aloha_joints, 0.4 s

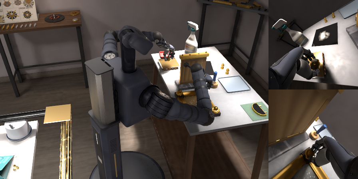R joints 54 13 -53 93 22 -92 50, 601 -21 803, 1 0 -100, 100 5 1, 17, tips 14 30 124, 21 63 125, 4 61 125, -12 59 122, -27 61 109. L joints 93 63 -96 98 67 -57 42, 608 336 851, 0 0 -100, -100 1 0, 40, tips 15 -20 124, 21 -75 126, 4 -75 125, -12 -69 122, -28 -71 109. Torso joints 556. Base. Camera -561 -975 1887, 44 67 -60, 83 -56 -2
[1.623, 1.103, -1.672, 1.704, 1.174, -0.996, 0.728, 0.41, 0.015, -0.020, 0.124, 0.021, -0.075, 0.126, 0.004, -0.075, 0.125, -0.012, -0.069, 0.122, -0.028, -0.071, 0.109, 0.950, 0.223, -0.924, 1.631, 0.389, -1.609, 0.880, 0.18, 0.014, 0.030, 0.124, 0.021, 0.063, 0.125, 0.004, 0.061, 0.125, -0.012, 0.059, 0.122, -0.027, 0.061, 0.109, 0.556, 0.000, 0.000, 0.000]

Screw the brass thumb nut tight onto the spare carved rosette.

[1.623, 1.103, -1.672, 1.704, 1.174, -0.995, 0.727, 0.26, 0.017, -0.034, 0.121, 0.021, -0.065, 0.124, 0.004, -0.070, 0.124, -0.012, -0.069, 0.122, -0.028, -0.071, 0.109, 0.960, 0.215, -0.924, 1.616, 0.396, -1.619, 0.871, 0.21, 0.014, 0.028, 0.124, 0.021, 0.065, 0.125, 0.004, 0.063, 0.125, -0.012, 0.061, 0.122, -0.027, 0.063, 0.109, 0.556, 0.000, 0.000, 0.000]
